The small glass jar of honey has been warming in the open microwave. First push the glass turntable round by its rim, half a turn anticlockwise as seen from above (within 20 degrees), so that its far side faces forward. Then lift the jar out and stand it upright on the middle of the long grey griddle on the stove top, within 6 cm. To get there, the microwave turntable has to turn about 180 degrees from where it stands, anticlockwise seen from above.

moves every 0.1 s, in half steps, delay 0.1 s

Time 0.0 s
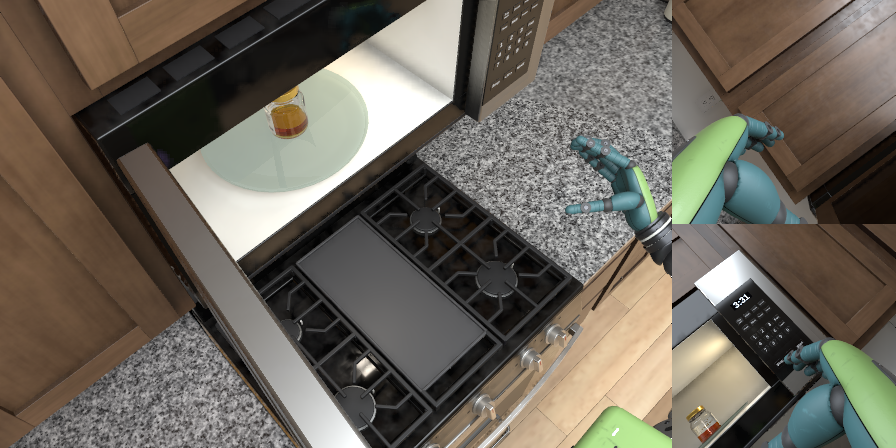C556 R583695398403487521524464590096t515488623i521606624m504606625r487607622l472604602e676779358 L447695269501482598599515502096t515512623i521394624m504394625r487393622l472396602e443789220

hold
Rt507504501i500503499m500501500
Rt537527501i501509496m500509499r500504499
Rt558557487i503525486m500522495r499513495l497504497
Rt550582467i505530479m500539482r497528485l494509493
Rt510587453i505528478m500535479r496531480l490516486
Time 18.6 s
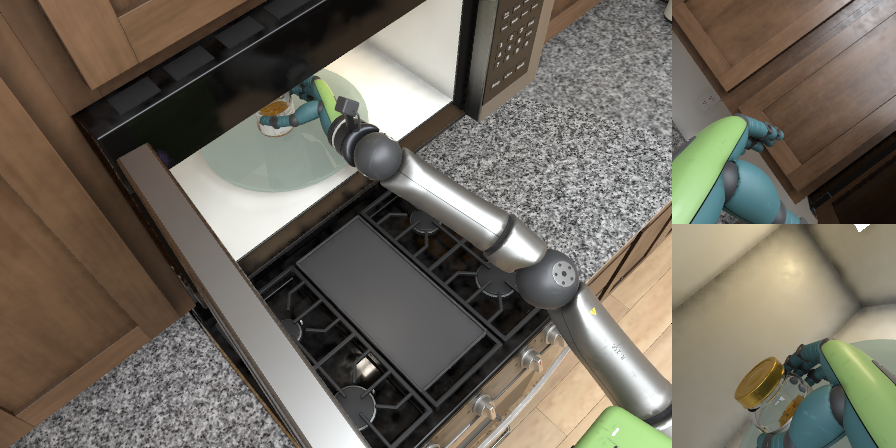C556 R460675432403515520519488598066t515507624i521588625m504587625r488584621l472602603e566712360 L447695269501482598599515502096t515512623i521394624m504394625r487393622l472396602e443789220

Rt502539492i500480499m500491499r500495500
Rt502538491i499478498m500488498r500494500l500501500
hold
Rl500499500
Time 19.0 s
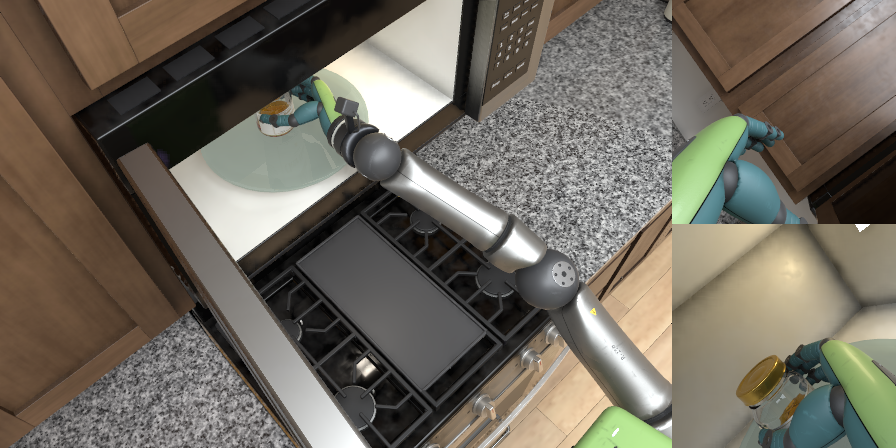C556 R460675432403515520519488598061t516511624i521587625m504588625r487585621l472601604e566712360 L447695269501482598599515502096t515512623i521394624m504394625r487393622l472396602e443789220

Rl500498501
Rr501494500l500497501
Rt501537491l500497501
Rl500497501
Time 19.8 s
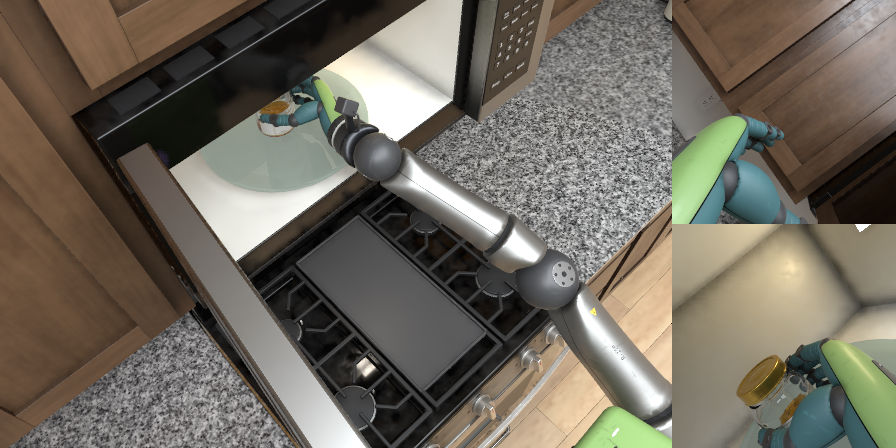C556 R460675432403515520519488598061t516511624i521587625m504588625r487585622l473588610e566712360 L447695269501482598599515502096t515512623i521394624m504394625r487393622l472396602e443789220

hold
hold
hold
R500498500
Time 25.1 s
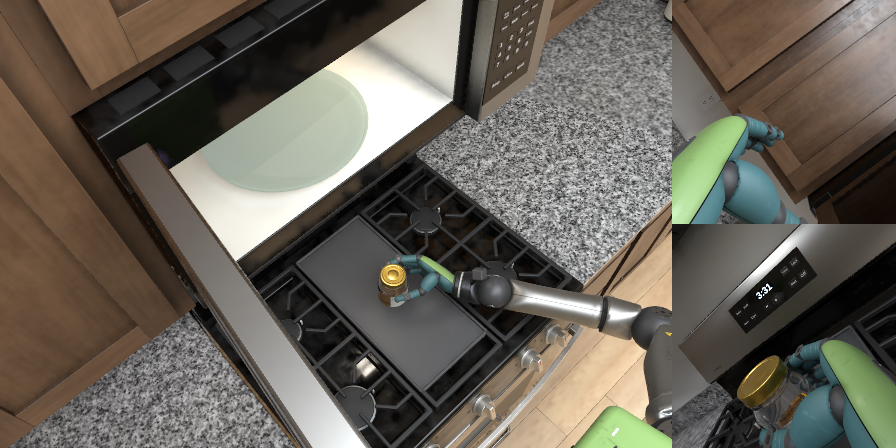C556 R508801408407516468466489594061t515511624i521586626m504588625r487585622l472588609e641796372 L447695269501482598599515502096t515512623i521394624m504394625r487393622l472396602e443789220

R501528499
R500520500
R500516500
R499514499
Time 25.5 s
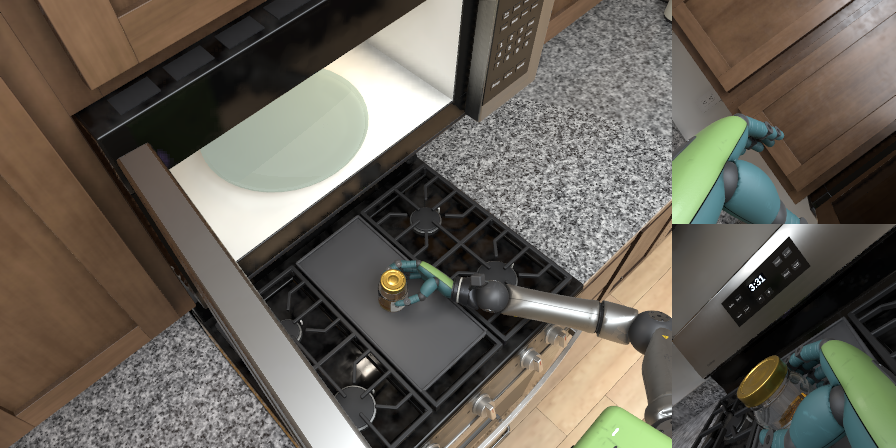C556 R508807408407516468466489594061t515511624i521586626m504588625r487585622l472588609e640798370 L446695269501482598599515502096t515512623i521394624m504394625r487393622l472396602e443789220

hold
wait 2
R501506501t501522497i499488499m500493499r500497500
Rt500502500i500499500m500499500r500499500
Rt500499500i500501500m500501500r500501500l500501500
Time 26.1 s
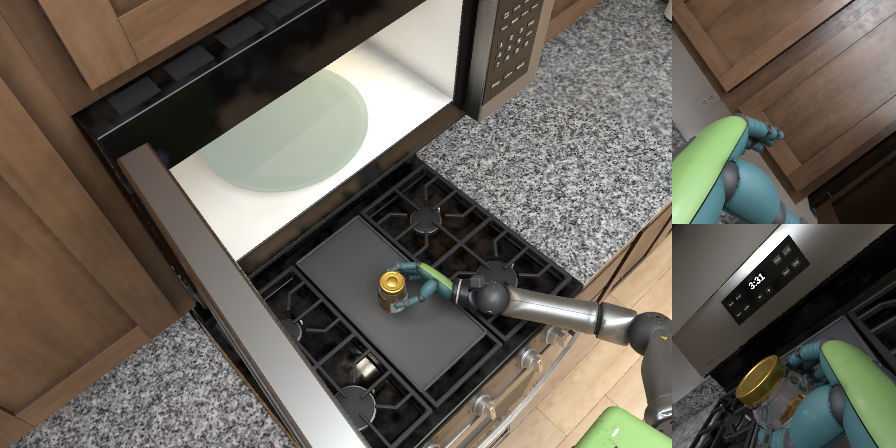C556 R508808408407516468466488593061t517511624i522586625m504588625r488585622l472588609e639799370 L447695269501482598599515502096t515512623i521394624m504394625r487393622l472396602e443789220

Rt499499500i500501500m500502500r500502500l500502499
Rt499499500i500502500m500503500r500503500l500503499
Rt499499500i500503500m500503500r500503500
Rt499491499i499508500m500507500r500508500l500507497
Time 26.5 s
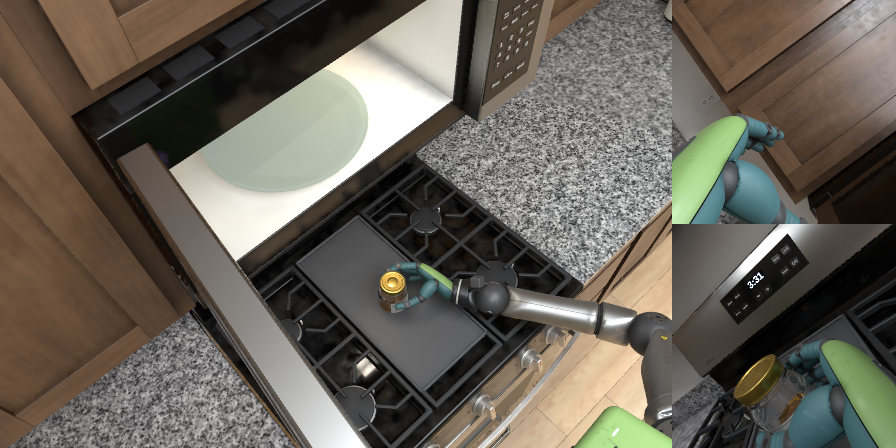C556 R508809408407516468466489594067t516507624i522589625m504590625r488587622l473589609e639799370 L447695269501482598599515502096t515512623i521394624m504394625r487393622l472396602e443789220

Rt499486499i499513500m500512500r500512500l500508497
Rt499485500i499514499m500514500r500513500l500512494
Rt500488499r500512500
hold
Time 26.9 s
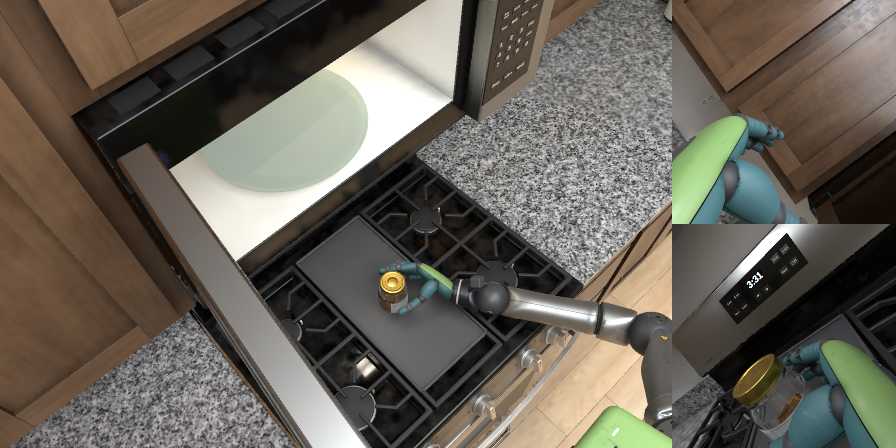C556 R508809408407516468466489594096t515492624i521604625m504604626r488601622l473598605e639799370 L447695269501482598599515502096t515512623i521394624m504394625r487393622l472396602e443789220

Rl499505497
Rt500499500
hold
hold
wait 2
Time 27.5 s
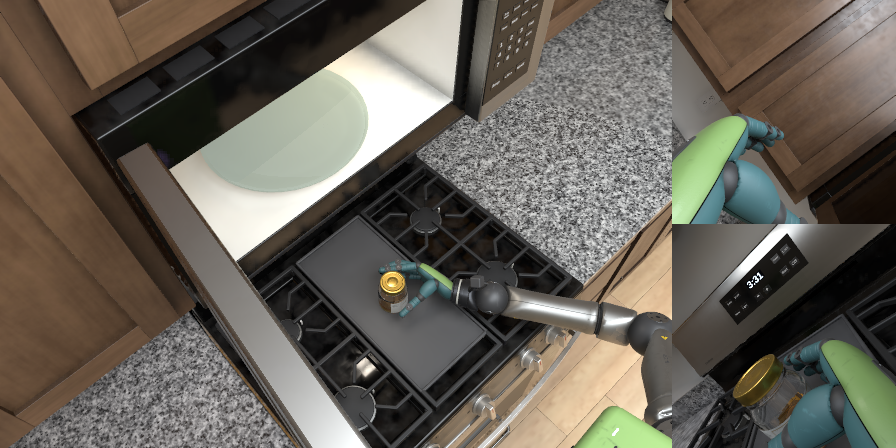C556 R508809408407516468466489594096t515487623i521604625m504606626r488607622l473601604e639799370 L447695269501482598599515502096t515512623i521394624m504394625r487393622l472396602e443789220

R500498500
R500496500
hold
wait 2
R507500501
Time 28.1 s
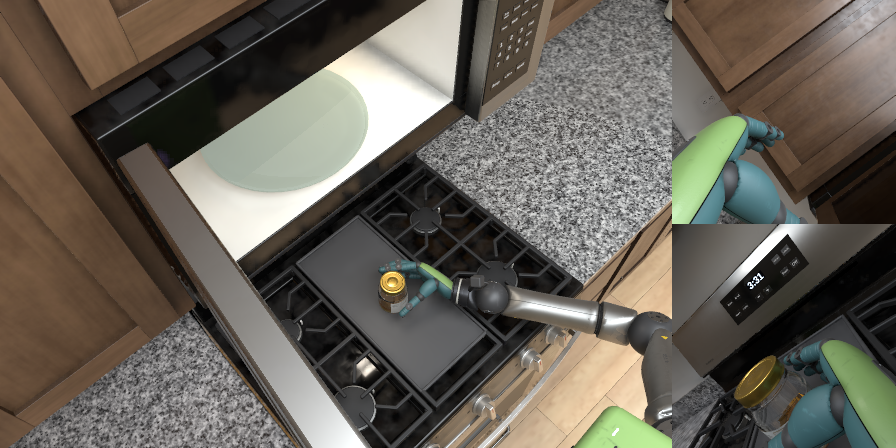C556 R508808408407516468466489594096t515488623i521604625m504606626r488607622l473601604e639798370 L447695269501482598599515502096t515512623i521394624m504394625r487393622l472396602e443789220

R521496506
R534492510
R543488510
R550482502
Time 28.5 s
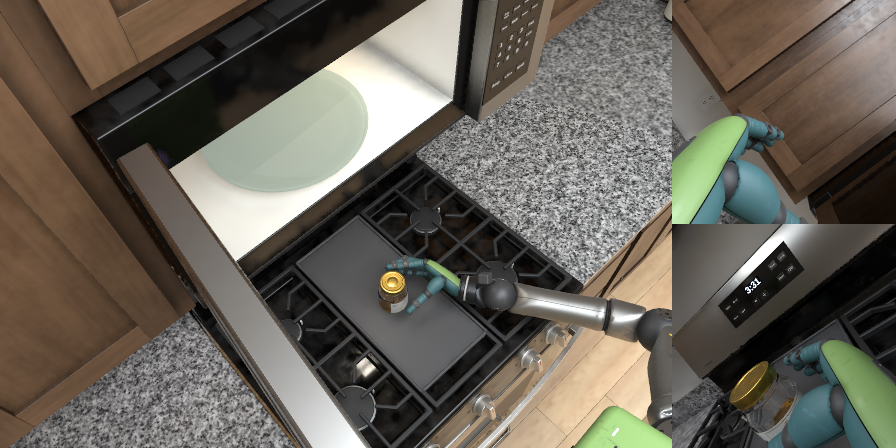C556 R514807410407516468466489594096t515488623i521604625m504606626r488607622l473601604e643796370 L447695269501482598599515502096t515512623i521394624m504394625r487393622l472396602e443789220

R558470491
R563460482
R564456478
R556462481
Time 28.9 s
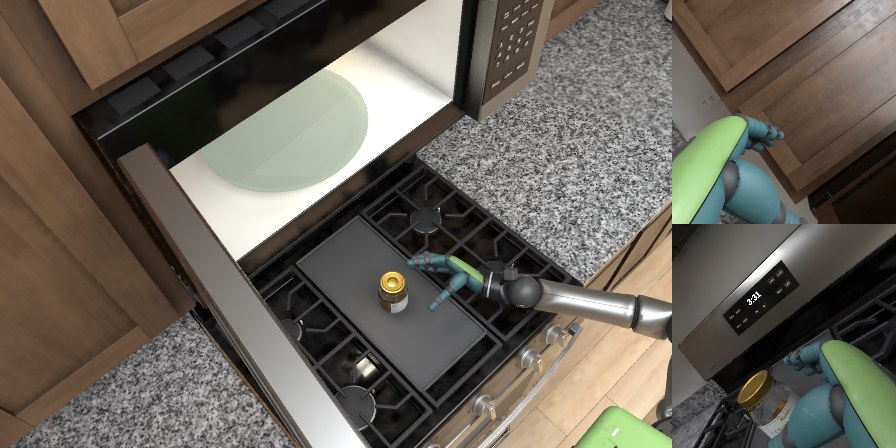C556 R526800407406517469467489594096t515488623i521604625m504606626r488607622l473601604e655790368 L447695269501482598599515502096t515512623i521394624m504394625r487393622l472396602e443789220

R542472484
R526482489
hold
hold
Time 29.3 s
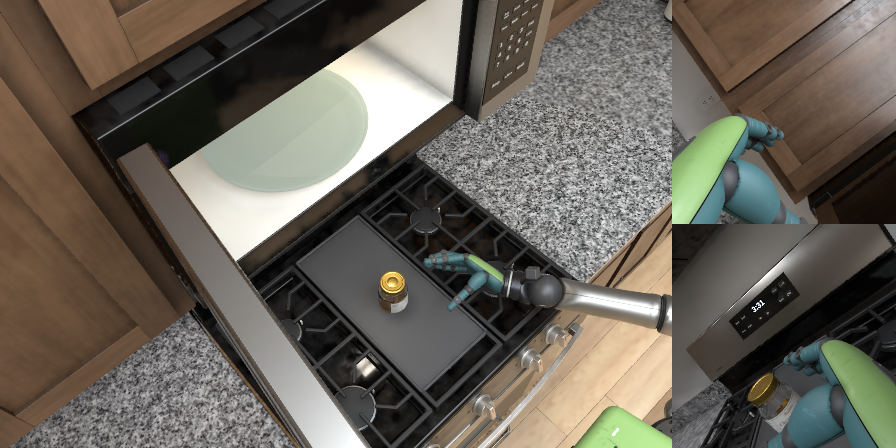C556 R535795404407517469467489594096t515488623i521604625m504606626r488607622l473601604e665784365 L447695269501482598599515502096t515512623i521394624m504394625r487393622l472396602e443789220

hold
hold
hold
R500500500
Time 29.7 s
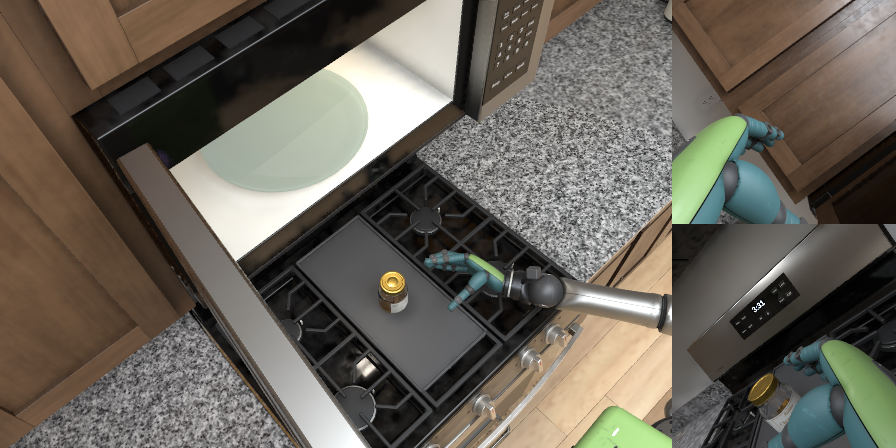C556 R534795404407516468466489594096t515488623i521604625m504606626r488607622l473601604e665783365 L447695269501482598599515502096t515512623i521394624m504394625r487393622l472396602e443789220

hold
hold
hold
hold
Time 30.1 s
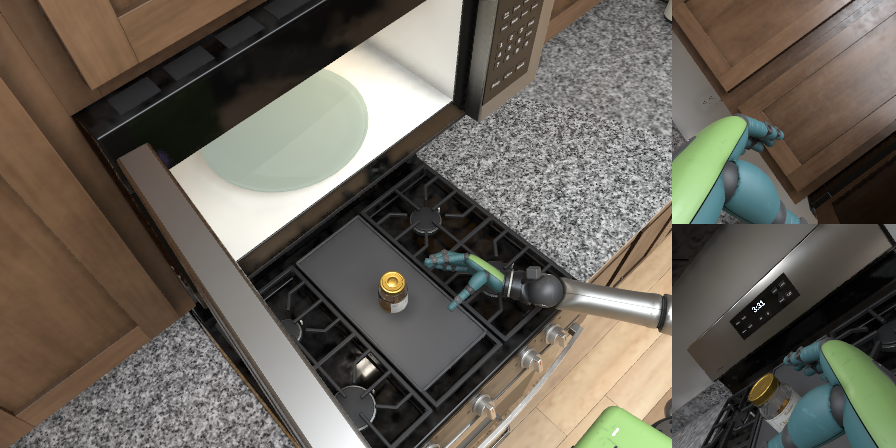C556 R534795404407516468466489594096t515488623i521604625m504606626r488607622l473601604e665783365 L447695269501482598599515502096t515512623i521394624m504394625r487393622l472396602e443789220

done
